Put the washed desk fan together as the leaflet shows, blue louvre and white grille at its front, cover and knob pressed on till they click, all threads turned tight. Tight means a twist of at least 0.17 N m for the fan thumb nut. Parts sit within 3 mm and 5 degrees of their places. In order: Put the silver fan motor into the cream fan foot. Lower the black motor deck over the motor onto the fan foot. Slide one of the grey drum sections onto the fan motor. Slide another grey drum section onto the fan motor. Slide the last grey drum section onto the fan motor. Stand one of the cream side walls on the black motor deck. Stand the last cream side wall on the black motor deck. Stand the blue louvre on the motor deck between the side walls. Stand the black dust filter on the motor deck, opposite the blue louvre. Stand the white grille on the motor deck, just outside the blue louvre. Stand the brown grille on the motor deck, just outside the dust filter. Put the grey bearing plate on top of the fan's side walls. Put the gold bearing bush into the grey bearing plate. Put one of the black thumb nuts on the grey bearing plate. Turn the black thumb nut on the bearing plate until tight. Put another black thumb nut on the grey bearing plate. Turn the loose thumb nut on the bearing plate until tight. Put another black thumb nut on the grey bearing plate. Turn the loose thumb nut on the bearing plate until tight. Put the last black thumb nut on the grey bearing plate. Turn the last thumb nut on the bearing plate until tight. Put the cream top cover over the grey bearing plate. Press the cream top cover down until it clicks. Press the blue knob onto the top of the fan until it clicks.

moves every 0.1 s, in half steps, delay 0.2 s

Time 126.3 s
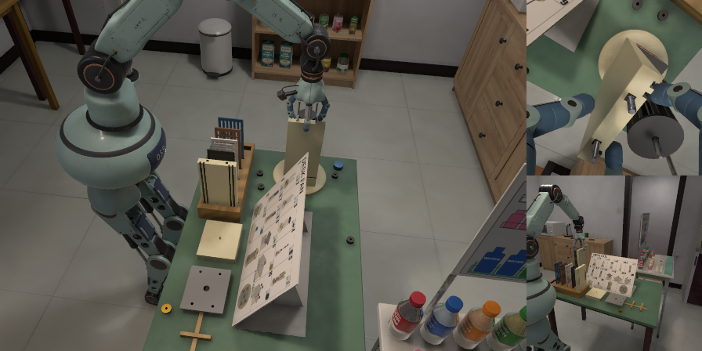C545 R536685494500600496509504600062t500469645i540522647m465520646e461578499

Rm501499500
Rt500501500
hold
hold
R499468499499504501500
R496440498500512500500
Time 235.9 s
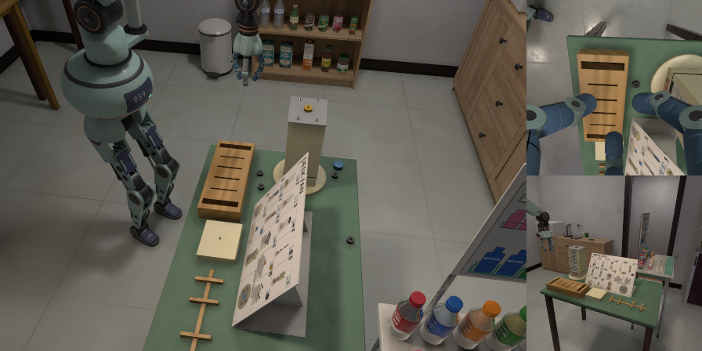C545 R489678540496599490578497437038t500473647i524514647m476513647e420571568

R495536475496580496500
R495540470495580497500
R496544467495580497500
R500550464495580497500
R504558462495580497500
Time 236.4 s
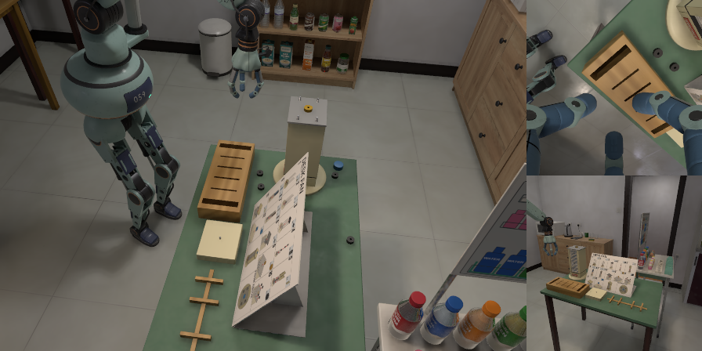C545 R487688533491599491513492401038t500473647i524514647m476513647e425576564

R505564458496580496500
R509568455496580496500
R512572454495580497500
R517574453495580497500
R526574457496580496500
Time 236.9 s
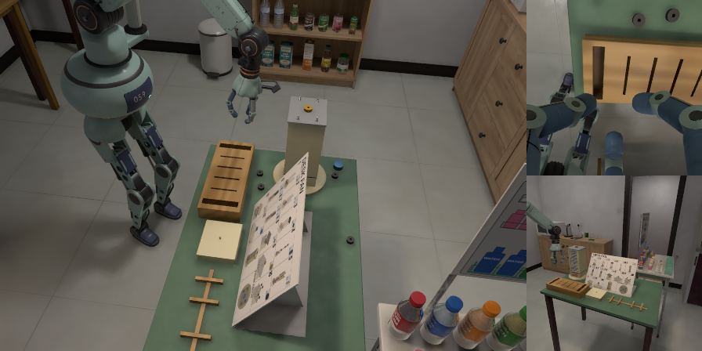C545 R488706521487599495434488426038t500473647i524514647m476513647e435592552

R537574458494580495500
R548574462493578496500
R550582467495570497500
R547590474496558496500
R530580486497534496500
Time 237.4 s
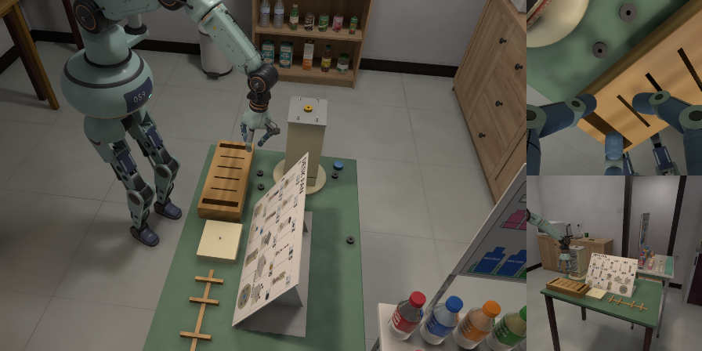C545 R498727510487599500401487491038t500473647i524514647m476513647e444617543

R511562496
R502534501
hold
R500500500
hold
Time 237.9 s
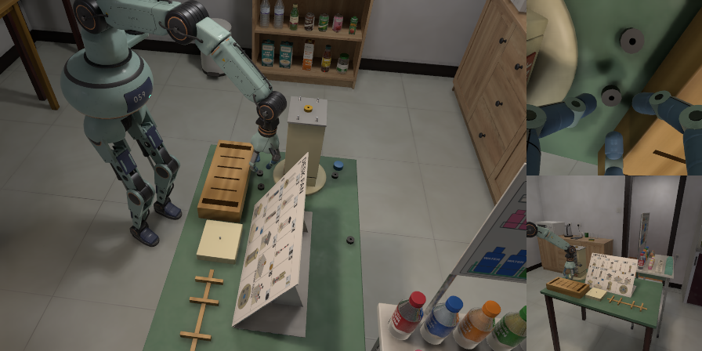C545 R503743507488599502402488513038t500473647i524514647m476513647e447632541

R500504500t500501500i499499500m501500500
R497522501t500504499i494497498m505497498
R497540501t500503500i497498500m503499500
R500540500t500504499i495497498m505497498
R500532500t500499500i501501500m499501500
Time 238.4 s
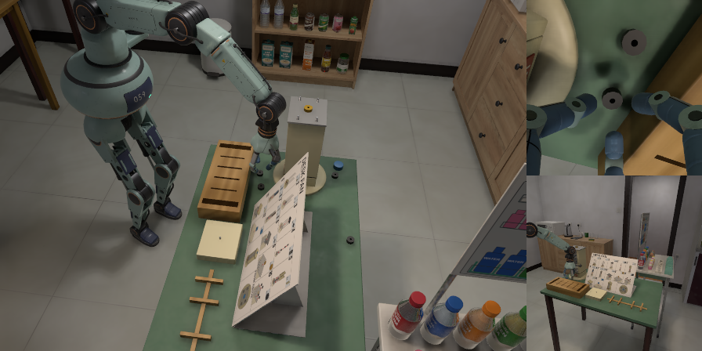C545 R502746508489599502401489512033t500475646i521512646m479512646e447635541

R500516500t500499500i501501500m499500500
R500506500t500499501
hold
R500500500m500500501
Rt500506500i497498501m503498501
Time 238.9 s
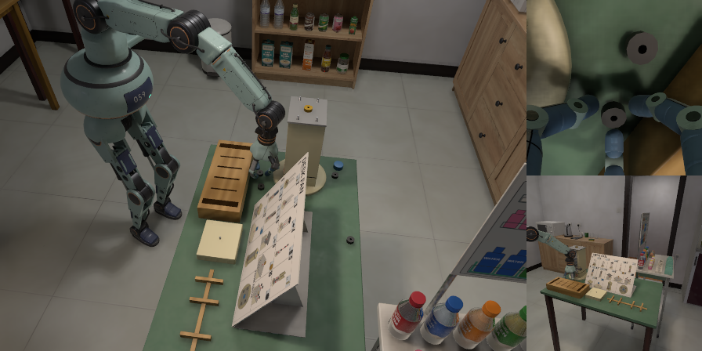C545 R502752508489599502401489512032t500476646i521512646m479512646e447639541

hold
Rt500506500i496498501m505498500
Rt500504500i495497500m505497500
Rt500503499i496498499m504498499
Rt500506497i492496496m508495496
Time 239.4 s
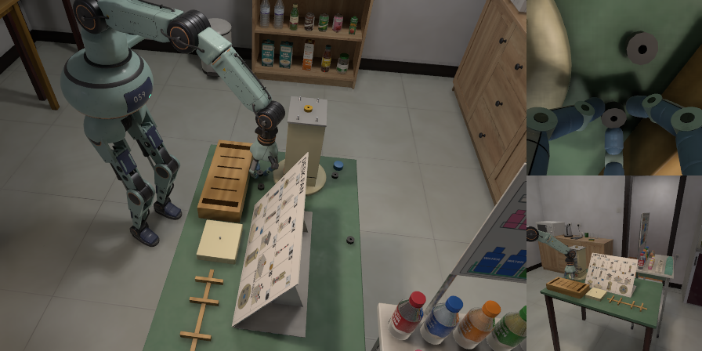C545 R502752508489599501401489512022t500482647i517510647m483510647e447638541

hold
Rt500506497i493496496m508495496
Rm508495496
Rt500506498
hold
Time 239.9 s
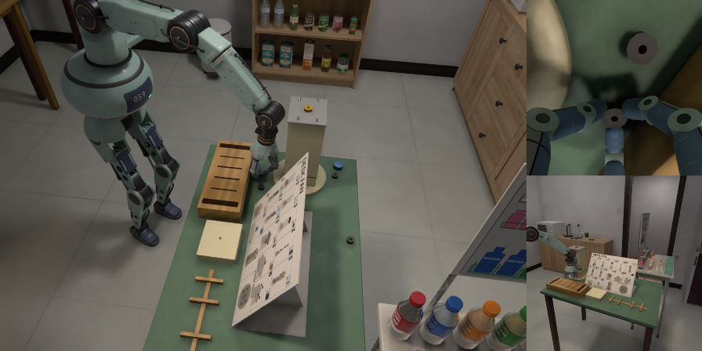C545 R502752508489599501401489512018t500484646i515508646m484509646e447638541

hold
R502500496499500497500
R503498490499500493500
R503498486499500488500
R503498486499502488500
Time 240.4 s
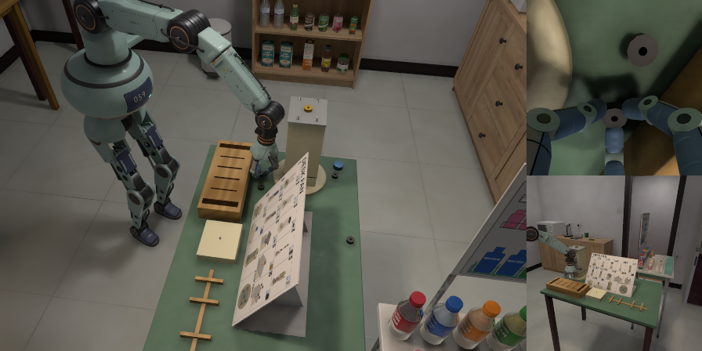C545 R503752507490600501401490512018t500484647i515508646m484509646e447638541

R503498486499502488500
R502498487498500490500
hold
hold
hold
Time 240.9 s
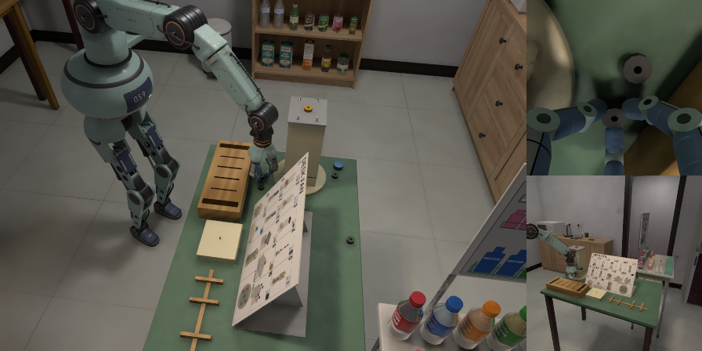C545 R503751503500600500401500513018t500484647i515508646m484509646e445634539

Rt500503499i497498499m504497498
Rt500501500i499500500m501500500
Rt500498500i502501500m498501500
Rt500496500i504502500m496502500
Rt500493500i505503500m495503500
Rt500494500m496502500
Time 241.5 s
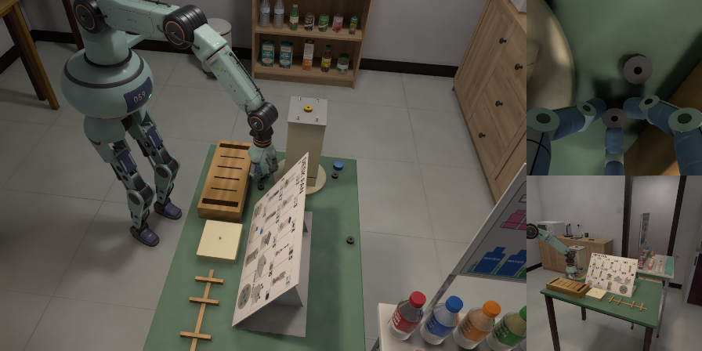C545 R503751504500600500401500513023t500482647i517509646m482510647e445634539

Rm498501500
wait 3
R500502500
R500506500
R500506500
hold
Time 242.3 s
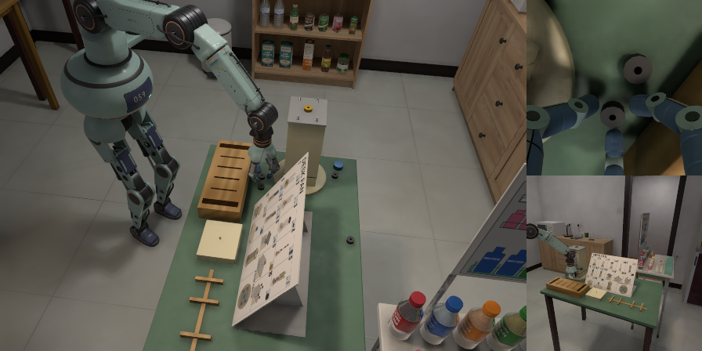C545 R503752504500600500401500513032t500476647i521512646m479512647e445634539

hold
Rt500506500i496498500m505497500
hold
Rt500506500i496498500
Rt500504500i496498500m504498500
Rt500503499i498499499m503498499
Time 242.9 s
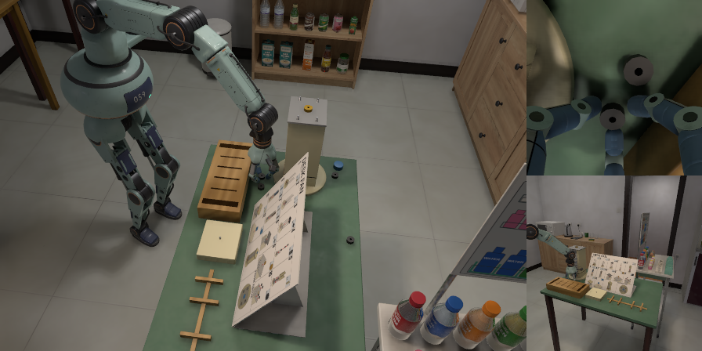C545 R503752504500600500401500513024t500481647i518510646m483510647e445634538

Rt500505497i494497497m507496496
Rt500504498i496498498m506496497
Rt500504498i496498498m506496497
Rt500505498i495497498m506495497
Rt500506497i494497497m508494496
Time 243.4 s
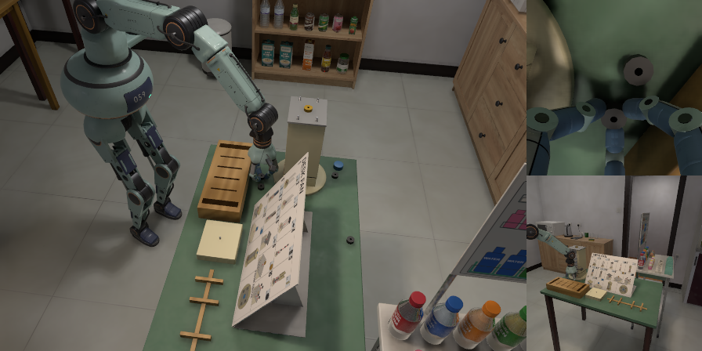C545 R503752504500600500401500513019t500483646i515509646m485509646e445634538

hold
R500498500
R500490500
R500478500
R498456499500496500500
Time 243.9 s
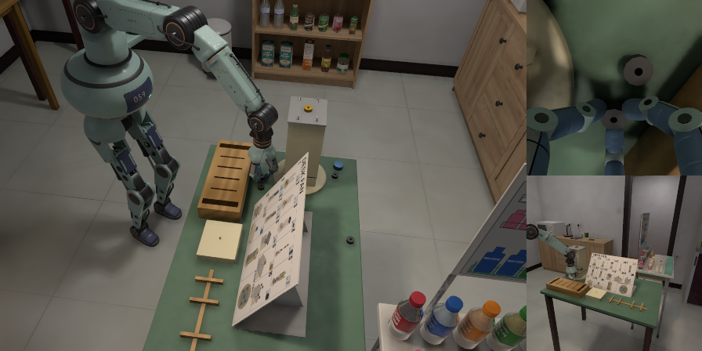C545 R503752504500600500401500513018t500483646i515508645m485509646e445633539

R493436496500486500500
R480426490500460500500
R468426484500436500500
R461430480499422502500
R459436479499420502500t500507497i493496497m510493495
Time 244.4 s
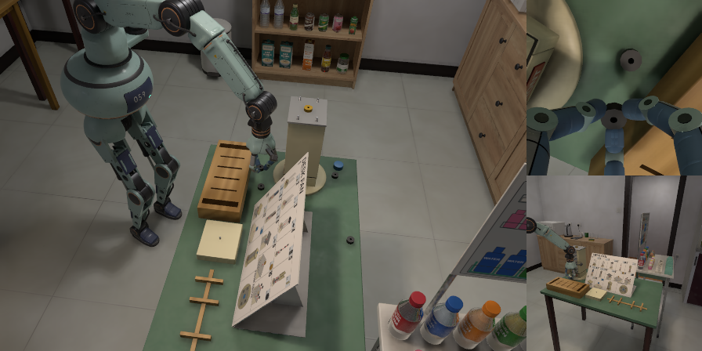C545 R501737502501600500400501491018t500483646i515508645m485509646e441618538

R461440480501420503500t500508497i492496496m511492494
R462440481501418503500i491496496
R466442483500418500500
R468444484500418500500t500508496
R471448487499420502500
